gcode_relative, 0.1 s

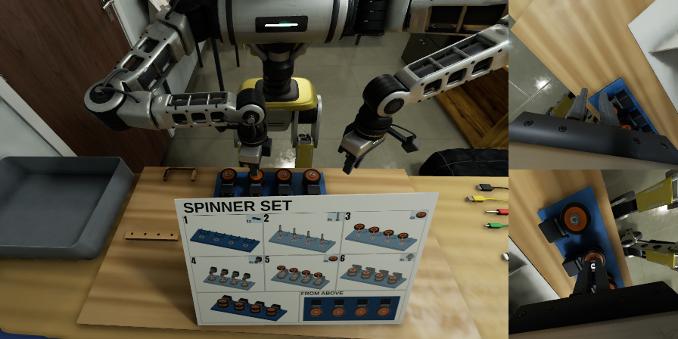R 303 -63 89, 0 0 -100, -99 15 0, 9. L 313 189 121, 0 -1 -100, 64 -77 1, 22. Base. Camera 701 -24 593, -62 -6 -78, -5 100 -4

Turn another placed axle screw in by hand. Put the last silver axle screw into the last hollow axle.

T1 G91 G1 X0.1 Y-0.2 Z-2.1 A0.0 B0.0 C0.0 S0.0
